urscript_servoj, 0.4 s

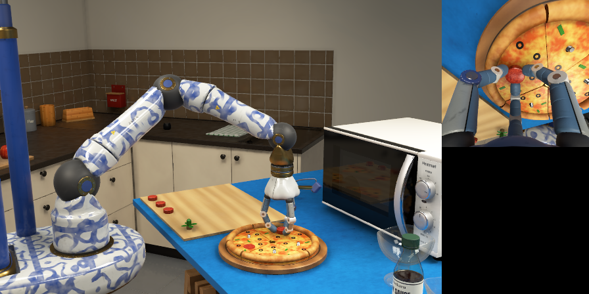R joints -15 50 -53 86 43 65 106, 562 -157 41, 1 1 -100, -89 -46 -2, 26, tips 0 -21 147, 18 11 146, -18 10 147. Torso joints 586. Base. Camera -160 -1321 579, 41 88 -22, 90 -43 -2
servoj([-0.2673, 0.8688, -0.9265, 1.5073, 0.7533, 1.1379, 1.8568])
rq_move(209)
set_thumb([0.000, -0.021, 0.147])
set_index([0.018, 0.011, 0.146])
set_middle([-0.018, 0.010, 0.147])
set_torso([0.586])
set_base([0.000, 0.000, 0.0000])

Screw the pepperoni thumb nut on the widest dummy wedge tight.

servoj([-0.2788, 0.8774, -0.9477, 1.5048, 0.7657, 1.1488, 1.9654])
rq_move(235)
set_thumb([0.000, -0.018, 0.146])
set_index([0.015, 0.009, 0.145])
set_middle([-0.014, 0.007, 0.146])
set_base([0.000, 0.000, -0.0004])
